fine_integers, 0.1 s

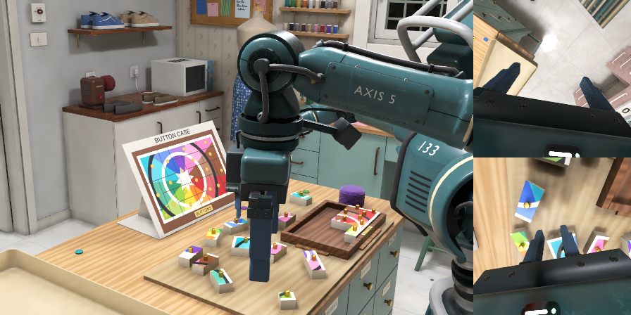R 500 -421 951, -1 -1 -100, -100 4 1, 31. L 372 451 1290, 0 0 -100, 0 100 0, 110. Base. Camera 328 1016 1569, 13 -95 -30, -99 -15 2
49992,-42077,95066,21738,-22558,2,3051,37208,45123,129040,-23,31405,21,11000,0,0,0

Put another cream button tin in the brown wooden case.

55672,-39822,94875,21631,-22750,78,3051,37201,45142,129019,-25,31409,5,11000,-7,-5,0
